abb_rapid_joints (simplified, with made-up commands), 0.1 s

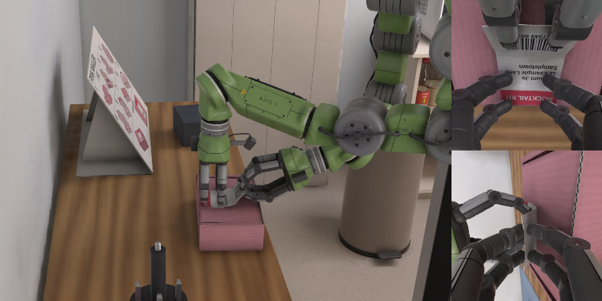R joints -61 -39 38 98 -40 -80 -85, 428 -1 100, 93 -3 -38, -38 1 -93, 0, tips 18 -7 147, 18 8 147, -18 8 147, -18 -8 146. L joints -26 -4 74 32 44 -127 -21, 503 -6 82, 2 0 -100, 3 100 0, 34, tips 19 25 146, 18 -24 146, -18 -26 147, -18 25 146. Torso joints 687. Base. Camera 625 1356 866, -10 -89 -45, -100 9 3
T_ROB_R: MoveAbsJ [-60.6,-39.2,38.0,98.2,-39.9,-79.8,-85.3], v10, fine, tool0;
T_ROB_R: g_MoveTo 0.0;
T_ROB_R: Set_thumb [18.3,-7.1,146.5];
T_ROB_R: Set_index [18.4,7.7,146.8];
T_ROB_R: Set_middle [-18.4,7.6,147.2];
T_ROB_R: Set_ring [-18.4,-7.8,146.5];
T_ROB_L: MoveAbsJ [-26.0,-4.1,74.5,32.1,44.3,-126.6,-21.2], v10, fine, tool0;
T_ROB_L: g_MoveTo 33.7;
T_ROB_L: Set_thumb [18.7,25.3,145.9];
T_ROB_L: Set_index [18.4,-24.4,145.6];
T_ROB_L: Set_middle [-18.4,-25.7,146.6];
T_ROB_L: Set_ring [-18.4,25.2,146.3];
Set_torso [686.6];
Set_base [0.0,0.0,0.0];

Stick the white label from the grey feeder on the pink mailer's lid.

T_ROB_R: MoveAbsJ [-60.8,-39.3,38.2,98.4,-39.9,-80.0,-85.3], v20, fine, tool0;
T_ROB_R: Set_thumb [18.3,-4.0,145.2];
T_ROB_R: Set_index [18.4,2.3,144.6];
T_ROB_R: Set_middle [-18.4,0.9,144.0];
T_ROB_R: Set_ring [-18.4,-4.6,145.3];
T_ROB_L: MoveAbsJ [-26.0,-5.2,73.8,33.3,43.1,-125.1,-22.1], v60, fine, tool0;
T_ROB_L: g_MoveTo 32.7;
T_ROB_L: Set_thumb [18.7,24.3,145.9];
T_ROB_L: Set_index [18.4,-22.4,145.6];
T_ROB_L: Set_middle [-18.4,-21.7,145.6];
T_ROB_L: Set_ring [-18.4,21.2,145.3];
